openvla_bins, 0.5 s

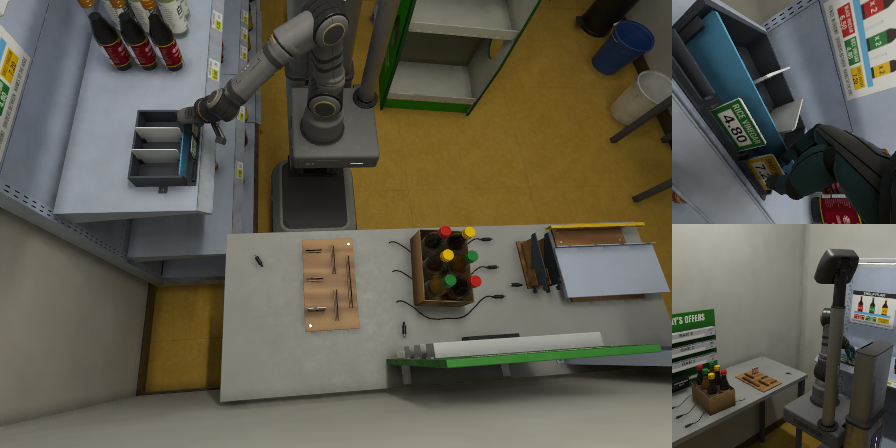R -419 -293 1059, -19 -2 98, -98 -6 -20, 3, tips 12 27 105, 13 47 105, 5 37 60. Base. Camera 1098, 9 -35 -93

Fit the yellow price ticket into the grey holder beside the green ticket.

131 128 128 128 128 128 22 128 128 128 128 131 128 128 128 130 128 128 128
